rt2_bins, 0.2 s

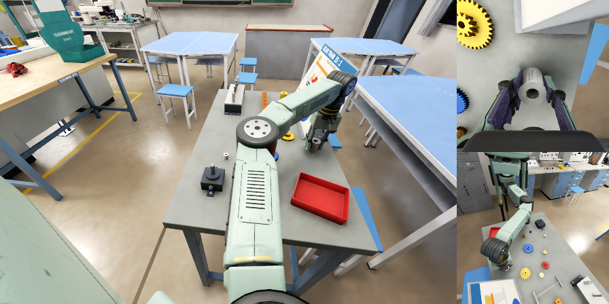R 881 60 33, 0 0 -100, 43 -90 0, 34. Base. Camera 226 45 495, 63 40 -67, 54 -84 0

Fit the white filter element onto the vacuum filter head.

0 128 129 149 128 128 128 255 128 128 128
